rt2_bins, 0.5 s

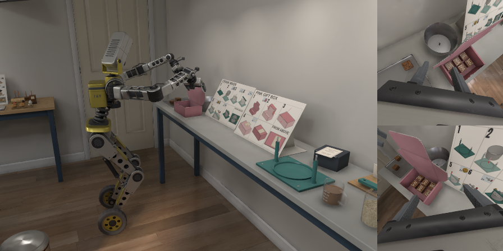R 601 -151 226, 45 62 -64, 81 -59 0, 110. L 605 219 248, 50 -36 -79, -57 -82 0, 55. Base. Camera 29 -2154 632, 23 92 -31, 97 -25 -1

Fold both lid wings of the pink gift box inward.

0 156 152 105 127 127 128 129 126 130 104 128 128 125 128 128 128 128
